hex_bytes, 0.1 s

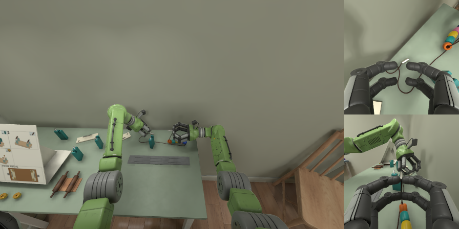R -1 563 491, -100 3 2, 2 0 100, 1, tips 19 -9 131, 18 8 131, -18 6 130, -18 -6 130. L -164 604 553, 37 85 37, 63 6 -78, 16, tips 18 16 130, 18 -16 131, -18 -16 130, -18 16 130. Base. Camera 664, 0 66 76, 100 0 0

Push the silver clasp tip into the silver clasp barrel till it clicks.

800800800800800800FFF8008008008008008008008008008008008007CE7D683D7F48307BAE00800800800800800800800800800800800800800800800
